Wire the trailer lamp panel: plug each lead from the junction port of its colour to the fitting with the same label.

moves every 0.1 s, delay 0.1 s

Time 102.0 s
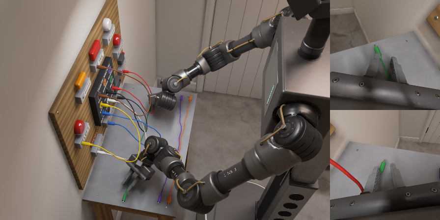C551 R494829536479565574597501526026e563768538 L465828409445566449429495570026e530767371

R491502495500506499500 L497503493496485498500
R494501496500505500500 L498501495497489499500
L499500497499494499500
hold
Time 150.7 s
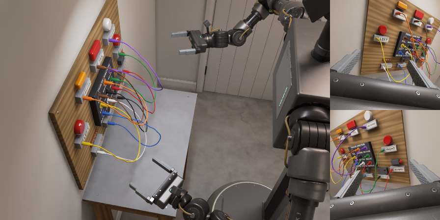C551 R517758551404491475474500597110e628731596 L485758390421491560561500580110e584753304

hold
hold
hold
hold
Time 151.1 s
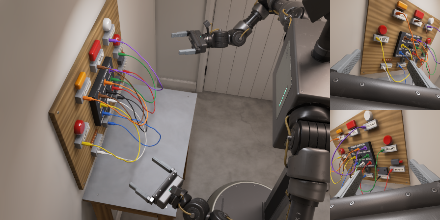C551 R517758551404491475475500597110e628731596 L485758390421491560561500580110e584753304

hold
hold
hold
hold
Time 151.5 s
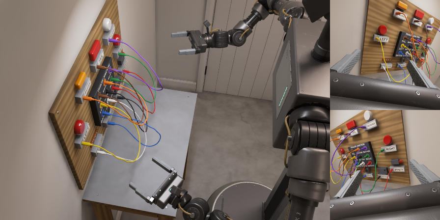C551 R517758551404491475475500597110e628731596 L485758390421491560561500580110e584753304

done
